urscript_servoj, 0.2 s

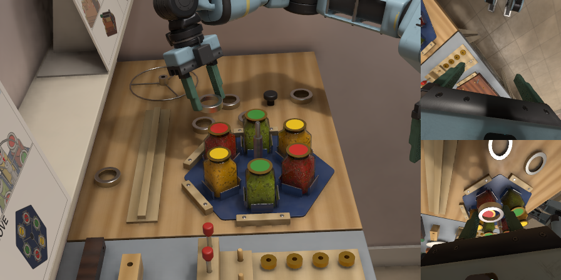R joints -20 94 56 78 113 -101 -95, 409 -583 133, 0 37 -93, -100 0 0, 53. L joints 143 7 -85 88 -66 98 -96, 431 -32 252, 0 0 -100, 0 100 0, 110. Torso joints 390. Base. Camera 1119 285 805, -52 -64 -57, -74 66 -6
servoj([-0.3528, 1.6411, 0.9861, 1.3551, 1.9688, -1.7667, -1.6640]) # right
rq_move(133) # right
servoj([2.4948, 0.1298, -1.4865, 1.5367, -1.1442, 1.7151, -1.6831]) # left
rq_move(0) # left
set_torso([0.390])
set_base([0.000, 0.000, 0.0000])

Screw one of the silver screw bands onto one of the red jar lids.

servoj([-0.4487, 1.7254, 1.0521, 1.3379, 1.9861, -1.8570, -1.9733]) # right
rq_move(153) # right
servoj([2.4964, 0.1298, -1.4854, 1.5357, -1.1435, 1.7161, -1.6835]) # left
set_base([0.000, 0.000, 0.0003])
